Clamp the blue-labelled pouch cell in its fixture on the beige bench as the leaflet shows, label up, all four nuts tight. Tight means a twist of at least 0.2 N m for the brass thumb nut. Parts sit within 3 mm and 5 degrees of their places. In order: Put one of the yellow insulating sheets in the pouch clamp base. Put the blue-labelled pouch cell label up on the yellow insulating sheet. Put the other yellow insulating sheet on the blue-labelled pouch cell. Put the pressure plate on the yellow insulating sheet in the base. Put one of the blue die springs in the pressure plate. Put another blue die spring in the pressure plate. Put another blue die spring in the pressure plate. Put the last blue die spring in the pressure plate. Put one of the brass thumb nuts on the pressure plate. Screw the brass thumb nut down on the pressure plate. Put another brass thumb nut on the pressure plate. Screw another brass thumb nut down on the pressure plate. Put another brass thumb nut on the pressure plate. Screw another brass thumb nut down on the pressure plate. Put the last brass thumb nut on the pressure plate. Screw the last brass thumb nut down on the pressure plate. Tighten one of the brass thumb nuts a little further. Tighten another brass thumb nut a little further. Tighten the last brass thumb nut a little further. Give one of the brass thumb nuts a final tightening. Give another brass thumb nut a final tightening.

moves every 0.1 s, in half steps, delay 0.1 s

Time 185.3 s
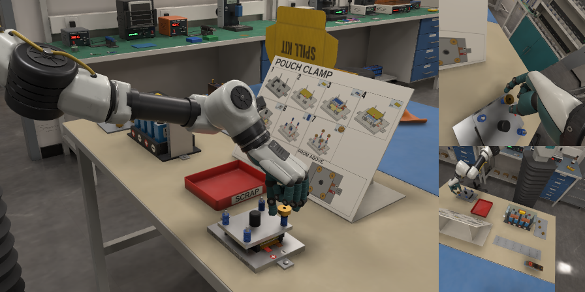C523 R529607426500600500590500457006t499532625i532561626m507544576r490540568l480539561e427541418

Rt508510499i493489498
Rt509506500i494493499
Ri495494498
Rt509505499i495494497
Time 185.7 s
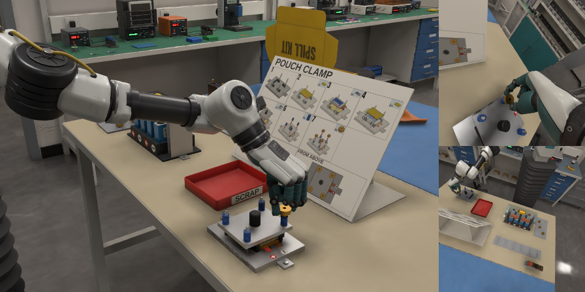C523 R529607426500600500590500457002t502534625i528559626m507544576r490540568l480539561e427541418

Rt510505499i494495497
Rt511506498i493495497
Rt511506498i493494498
Rt512508497i494493497
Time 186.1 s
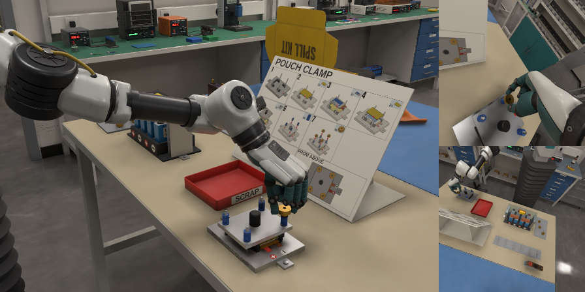C523 R529607426500600500590500457007t506531625i523562626m507544576r490540568l480539561e427541418

Rt511509497i495492497
Rt509510497
Rt504499500i497501500
Rt502497500i498504500
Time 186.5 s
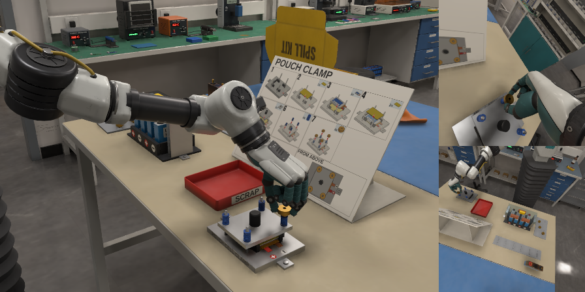C523 R529607426500600500590500457011t515528625i516564626m507544576r490540568l480539561e427541418

Rt502496500i499505500
Rt497497500i503504500
Rt490500500i510501500
Rt484504500i515496500
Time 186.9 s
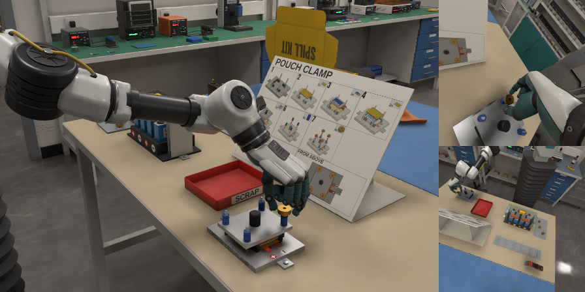C523 R529607427500600500590500457017t513524625i519569626m507544576r490540568l480539561e427541418

Rt484508500i514492500
Rt492509500i507492500
Rt501510499i499491499
Rt508511499i495490498
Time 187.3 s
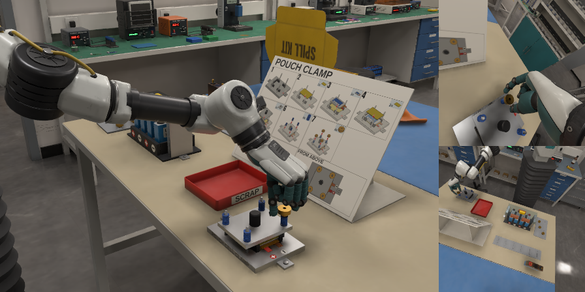C523 R529607426500600500590500457003t499534625i531560626m507544576r490540568l480539561e427541418

Rt508510499i494490498
Rt509505500i496494499
Ri495494498
Rt510504499i494495497
